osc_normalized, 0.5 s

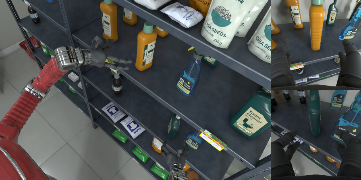R 628 -167 110, 75 49 -44, 55 -84 0, 91, tips 18 -54 147, 18 53 147, -18 53 147, -18 -53 147. L 611 227 529, 90 -24 -36, -26 -97 0, 126, tips 19 74 147, 18 -74 147, -18 -74 147, -18 74 147. Camera 158 -231 1151, 47 36 -81, 66 -75 5

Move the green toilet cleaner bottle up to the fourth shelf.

[0.143, 0.108, -0.031, 0.001, 0.001, -0.019, -0.26, 0.000, 0.043, 0.001, 0.000, -0.032, 0.000, 0.000, -0.032, 0.000, 0.000, 0.035, 0.000, 0.000, 0.000, 0.000, 0.000, 0.000, 0.000, -1.00, 0.000, 0.000, 0.000, 0.000, 0.000, 0.000, 0.000, 0.000, 0.000, 0.000, 0.000, 0.000]
